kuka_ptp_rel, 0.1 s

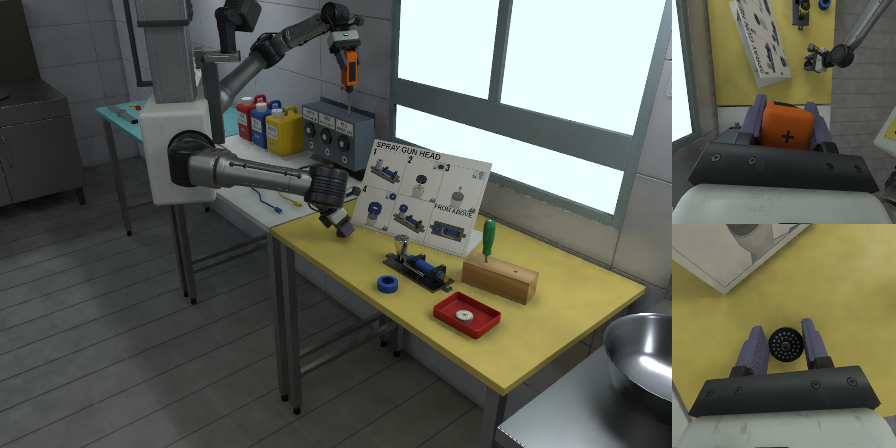R joints 88 28 -119 117 -142 59 89, 481 -59 37, 49 20 -85, 37 -93 0, 42. L joints 123 45 -90 86 -53 81 -22, 542 195 513, 20 -54 -82, -94 -34 0, 42. Torso joints 349. Base. Camera 227 -1651 884, 12 88 -46, 99 -15 -1

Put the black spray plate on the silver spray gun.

R: PTP_REL {A1 2.27, A2 0.55, A3 0.63, A4 1.36, A5 2.51, A6 0.46, A7 -0.70}
R: GRIP(32.8)
L: PTP_REL {A1 -0.20, A2 0.05, A3 0.23, A4 0.12, A5 -0.16, A6 0.03, A7 0.11}
L: GRIP(25.6)
